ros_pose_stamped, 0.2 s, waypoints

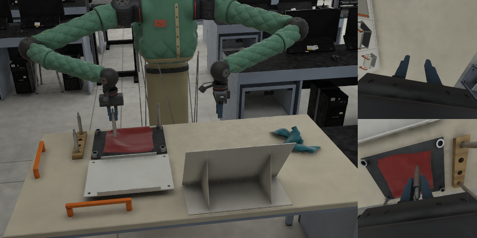R 610 -319 180, 0 0 -100, 1 -100 0, 17. L 734 173 227, 0 0 -100, -100 5 0, 38. Base. Camera 2310 -169 1029, -88 9 -46, 11 99 -2
right_pose: {position: {x: 0.6096, y: -0.3186, z: 0.1796}, orientation: {x: 1.000, y: 0.004, z: -0.002, w: 0.000}}
right_gripper: {position: 0.0174}
left_pose: {position: {x: 0.7340, y: 0.1731, z: 0.2273}, orientation: {x: -0.690, y: 0.724, z: -0.001, w: 0.002}}
left_gripper: {position: 0.0376}
base: {forward: 0.0000, left: 0.0000, turn_left: 0.000}

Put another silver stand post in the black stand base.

right_pose: {position: {x: 0.6249, y: -0.2625, z: 0.1789}, orientation: {x: 1.000, y: 0.005, z: -0.001, w: -0.001}}
right_gripper: {position: 0.0000}
left_pose: {position: {x: 0.7340, y: 0.1732, z: 0.2272}, orientation: {x: -0.690, y: 0.724, z: -0.001, w: 0.001}}
base: {forward: 0.0000, left: 0.0000, turn_left: 0.001}
